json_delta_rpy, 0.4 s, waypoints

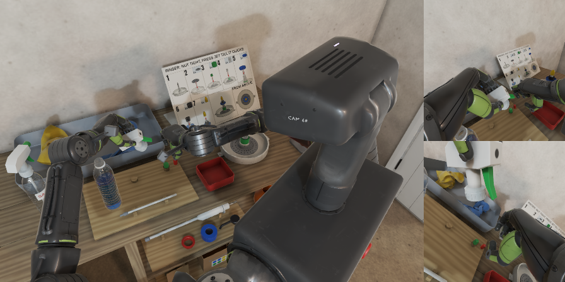R 537 -98 979, 31 -6 -95, 92 -22 32, 13, tips 17 28 106, 18 67 108, 6 44 74, -10 40 66, -21 39 60. L 560 16 1100, -10 -61 -79, -77 55 -33, 22, tips 16 -27 124, 22 -64 125, 3 -63 125, -13 -62 121, -27 -61 109. Base. Camera -39 350 1694, 48 -55 -68, -75 -67 1

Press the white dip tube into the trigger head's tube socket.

{"right": {"position": {"x": -14.5, "y": 96.4, "z": -56.5}, "rotation": {"roll": 1.5, "pitch": 4.9, "yaw": -4.2}, "thumb": {"thumb_x": 0.3, "thumb_y": 0.2, "thumb_z": -0.4}, "index": {"index_x": -0.2, "index_y": -0.2, "index_z": -0.8}, "middle": {"middle_x": 0.0, "middle_y": -0.3, "middle_z": 0.3}, "ring": {"ring_x": -0.1, "ring_y": 0.0, "ring_z": -0.7}, "little": {"little_x": 0.2, "little_y": 0.0, "little_z": 0.1}}, "left": {"position": {"x": -52.4, "y": 28.7, "z": 66.3}, "rotation": {"roll": -17.9, "pitch": -2.7, "yaw": -10.0}, "grip": 0.08, "thumb": {"thumb_x": 0.2, "thumb_y": -31.2, "thumb_z": -12.0}, "index": {"index_x": -1.4, "index_y": 19.6, "index_z": -7.1}, "middle": {"middle_x": 0.5, "middle_y": 9.3, "middle_z": -3.8}, "ring": {"ring_x": 0.8, "ring_y": 4.0, "ring_z": -0.9}, "little": {"little_x": 0.2, "little_y": -0.6, "little_z": 0.0}}}
